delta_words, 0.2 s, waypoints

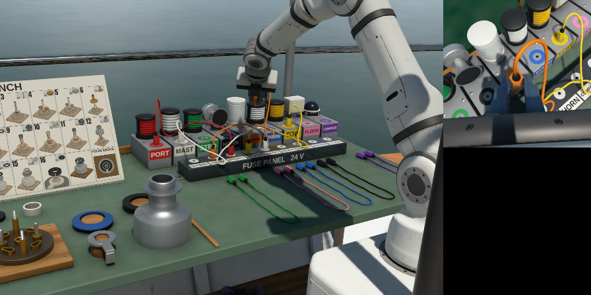R 114 385 1532, 5 71 70, 99 5 -12, 16. Camera 1429, 1 34 94, 100 -3 0

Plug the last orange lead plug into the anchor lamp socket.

R left 8 down 37 away 39 tipright 3 close 16
